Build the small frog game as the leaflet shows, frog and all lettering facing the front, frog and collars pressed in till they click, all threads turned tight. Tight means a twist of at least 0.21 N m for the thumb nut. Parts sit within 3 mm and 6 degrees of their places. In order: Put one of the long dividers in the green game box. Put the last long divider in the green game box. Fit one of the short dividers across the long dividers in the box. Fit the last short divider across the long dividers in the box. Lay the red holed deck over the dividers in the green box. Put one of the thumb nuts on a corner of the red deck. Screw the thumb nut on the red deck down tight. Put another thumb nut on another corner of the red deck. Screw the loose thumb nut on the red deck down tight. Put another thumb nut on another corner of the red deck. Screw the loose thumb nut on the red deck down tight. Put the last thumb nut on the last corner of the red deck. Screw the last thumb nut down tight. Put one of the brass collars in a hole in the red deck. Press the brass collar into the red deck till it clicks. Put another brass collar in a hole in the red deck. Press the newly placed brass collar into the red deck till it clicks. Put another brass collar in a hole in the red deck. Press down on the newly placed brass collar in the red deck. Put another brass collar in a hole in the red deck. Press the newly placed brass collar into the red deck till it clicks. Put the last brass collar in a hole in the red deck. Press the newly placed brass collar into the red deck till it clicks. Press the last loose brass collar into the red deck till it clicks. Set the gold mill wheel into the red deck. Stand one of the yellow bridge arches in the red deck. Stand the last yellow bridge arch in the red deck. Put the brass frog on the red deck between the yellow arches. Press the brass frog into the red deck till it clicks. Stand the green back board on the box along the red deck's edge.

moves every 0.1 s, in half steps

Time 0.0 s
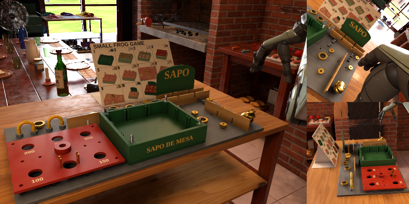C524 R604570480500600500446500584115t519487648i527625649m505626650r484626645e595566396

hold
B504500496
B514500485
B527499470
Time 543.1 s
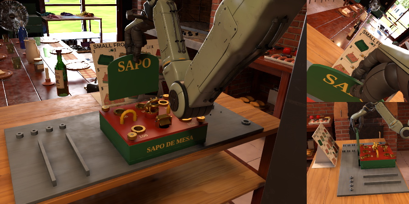C524 R483565499497600506450493586000t519545649i532563650m508565649r486551567e526571415

R507528491505512505500
R505530491
R501522496
R500514500
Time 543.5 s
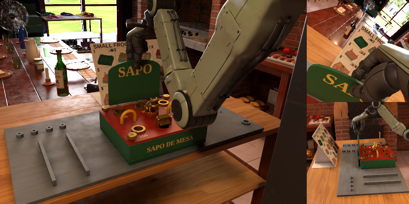C524 R484570498495599509455490589000t519545649i531563650m508565649r486551567e528575409

hold
hold
hold
hold
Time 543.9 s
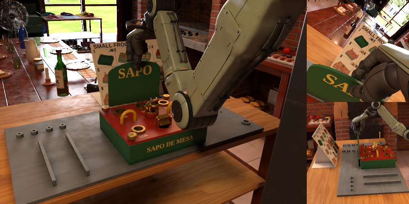C524 R484571498495599509455490589000t519545649i532563650m508565649r486551567e528575409

hold
R498506500500502500500
R498514500
R503512494
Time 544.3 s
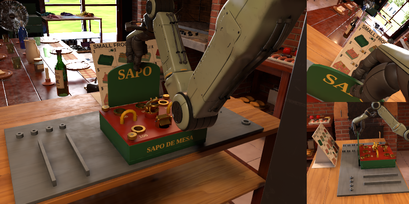C524 R484573498495599509455490589000t519545649i532563650m508565649r486551567e528576408

R505504489t505523492m499491496
R505502491
hold
R498502500
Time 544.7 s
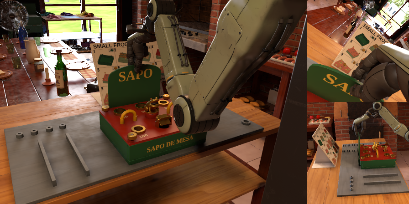C524 R485574496495599509455490589000t520545649i532563650m508565650r486551567e529577406

R498502500
R500502500
R504502501
R502500500
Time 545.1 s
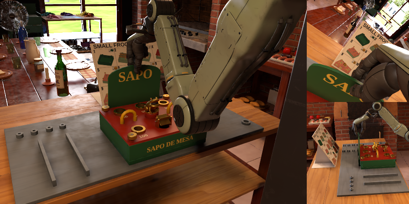C524 R485574496495599509455490589000t520545649i532563650m508565650r486551567e529577406

R498500500
R498502502
R499502504
R500502502
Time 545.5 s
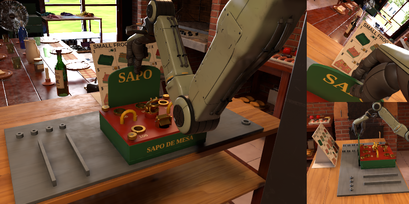C524 R485575497495599509455490589000t520545649i532563650m508565650r486551567e529577406

R498502500
R498506500i496486494
R498508500
R500504500
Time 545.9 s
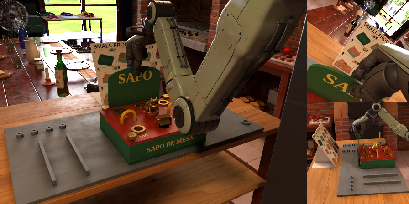C524 R484576497495599509455490589000t520545649i531563650m508565650r486551567e529577406

hold
hold
hold
R500510502498500500500
R500520502
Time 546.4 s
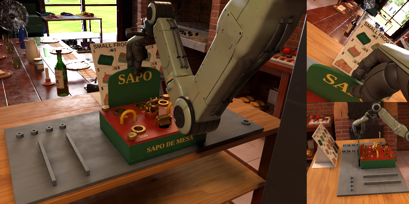C524 R484577497495600508455490589000t520545649i531563650m508565650r486551567e529577406

R500528502
R500530500
R500528500
R500526498
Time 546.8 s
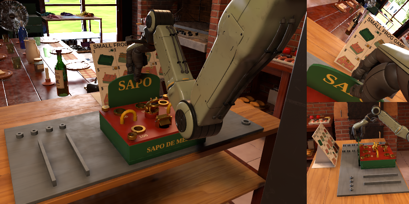C524 R484584497495600508455491589000t520545649i531563650m508565650r486551567e531579403

R500520498
R500512500
R500506500
R500502500
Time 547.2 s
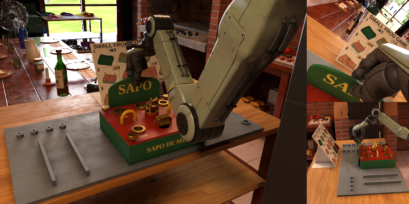C524 R484587497495600508455491589000t520545649i531563650m508565650r486551567e531580401

hold
hold
Rt503512496i498493497m500496498
R500500500t501500500i500499500m500499500
R500498500t500499500i500501500m500501500
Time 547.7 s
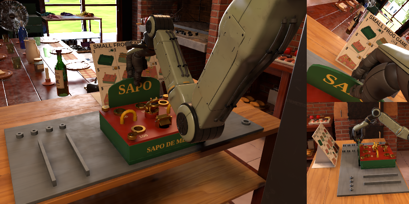C524 R484587497495600508455491589003t519543649i532564651m508566650r486551567e531580401

hold
R500498500t500500499i500501500m500501500
Ri500501500m500501500
Rt500496500i500505500m500505500r500500501
